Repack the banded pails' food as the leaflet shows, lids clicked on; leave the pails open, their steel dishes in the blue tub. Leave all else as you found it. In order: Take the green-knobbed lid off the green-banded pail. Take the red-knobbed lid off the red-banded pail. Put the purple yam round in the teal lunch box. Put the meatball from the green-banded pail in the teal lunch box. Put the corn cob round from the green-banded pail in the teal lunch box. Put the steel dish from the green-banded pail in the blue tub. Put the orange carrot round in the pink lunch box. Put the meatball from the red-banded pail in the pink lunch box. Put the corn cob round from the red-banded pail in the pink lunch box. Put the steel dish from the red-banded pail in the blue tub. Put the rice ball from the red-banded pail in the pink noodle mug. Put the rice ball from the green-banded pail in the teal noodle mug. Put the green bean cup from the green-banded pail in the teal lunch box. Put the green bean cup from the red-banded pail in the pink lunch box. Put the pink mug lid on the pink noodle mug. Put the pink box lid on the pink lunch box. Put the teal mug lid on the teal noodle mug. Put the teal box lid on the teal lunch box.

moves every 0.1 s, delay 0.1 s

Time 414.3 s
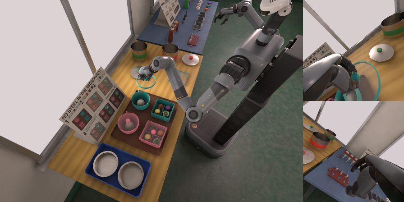C556 R645695587477597511411475539026t517517623i526576625m506543574r487541566e732697517 L490711439500600500593500464018t517470623i525434625m506438624r486457556e561703367

L475498452
L475499452
L478500456
L481503463
L487510475
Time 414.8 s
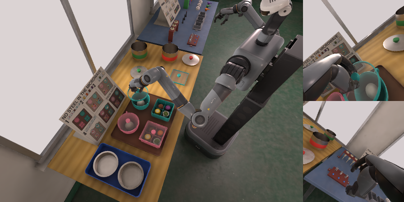C556 R645695586477597511411475539026t517517623i526576625m506543574r487541566e732697517 L477710413500600500593500464018t517470623i525434625m506438624r486457556e566701359

R500500500 L493515486
L497513495
L499507499
hold
hold
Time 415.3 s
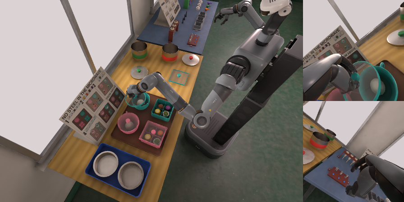C556 R645695586477597511411475539026t517517623i526576625m506543574r487541566e732697517 L474716408500600500593500464018t517470623i525434625m506438624r486457556e568702358

hold
hold
hold
L500500501
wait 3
L507503508500500498500
L513508515500500495500
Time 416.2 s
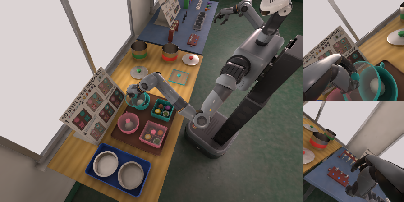C556 R645695586477597511411475539026t517517623i526576625m506543574r487541566e732697517 L474716408500600500593500464018t517470623i525434625m506438624r486457556e568702358

L513512515499500494500
L510514513499500494500
L505514508499500494500
L500512502499500494500
L501506499499500497500
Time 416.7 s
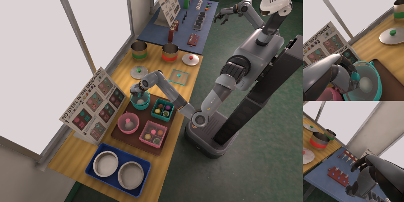C556 R645695586477597511411475539026t517517623i526576625m506543574r487541566e732697517 L480722415511599498593490464018t517470623i525434625m506438624r486457556e567703360

L505502498500500501500
L507503497502500505500
L506505497503500508500
L505505498503500508500
L504505499503500507500e517505493
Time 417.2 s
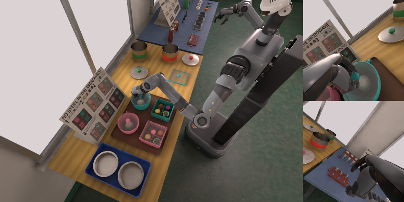C556 R645695586477597511411475539026t517517623i526576625m506543574r487541566e732697517 L482725414506600500593494464018t517470623i525434625m506438624r486457556e572705358

L502503499502500505500
hold
L500500500
hold
L500501500
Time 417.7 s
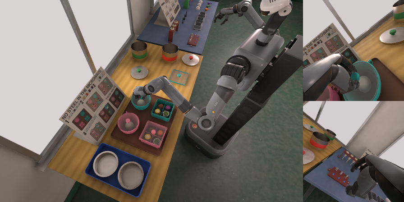C556 R645695586477597511411475539026t517517623i526576625m506543574r487541566e732697517 L482726414499600503593502464018t517470623i525434625m506438624r486457556e577707357

L501503500
L501505500
L501507500
L501510500i499514496
L501512500
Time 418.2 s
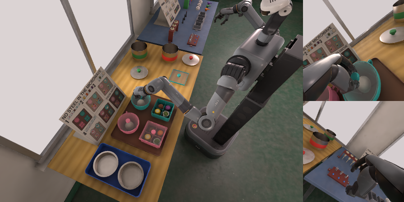C556 R645695586477597511411475539026t517517623i526576625m506543574r487541566e732697517 L482727414498600503593503464018t516470623i525434625m506438624r486457556e577707357

L501514500
L501514500
hold
R498500500
hold
L501513500
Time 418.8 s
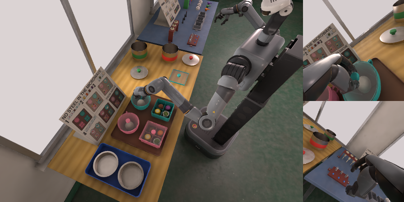C556 R646695586477597511411475539026t517517623i526576625m506543574r487541566e732697517 L482728414497600503593504464018t516470623i525434625m506438624r486457556e577707357

L501510500
L501506500
L501502500
L501499500
L501497500
L501496500
